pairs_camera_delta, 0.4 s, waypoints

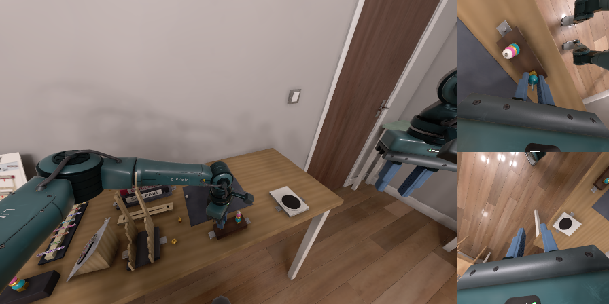R 360 77 333, 0 85 52, -92 -20 33, 31. L -22 243 531, 0 86 52, -39 48 -79, 18. Base. Camera 538, 0 -86 -52

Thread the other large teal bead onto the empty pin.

R: position x=+0 y=+0 z=+0 rotation rx=+0.7 ry=+0.2 rz=-0.2 | L: position x=+0 y=+13 z=+8 rotation rx=+0.3 ry=+0.5 rz=+0.1 grip=-3 | base forward=+0 left=+0 turn_left=+0.0
